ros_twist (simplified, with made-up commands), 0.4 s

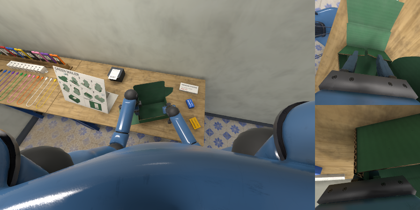R 478 -113 31, 56 6 -83, -11 99 0, 14. L 448 121 81, 2 0 -100, 99 11 2, 55. Base. Camera 85 -6 880, 44 -4 -90, -8 -100 0

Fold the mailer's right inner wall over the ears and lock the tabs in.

right_twist: {linear: {x: -0.001, y: -0.001, z: -0.020}, angular: {x: 0.00, y: -0.01, z: 0.00}}
right_gripper: {position: 0.010}
left_twist: {linear: {x: 0.000, y: 0.000, z: 0.000}, angular: {x: 0.00, y: 0.00, z: 0.00}}
left_gripper: {position: 0.057}
cmd_vel: {linear: {x: 0.000, y: 0.000}, angular: {z: 0.000}}
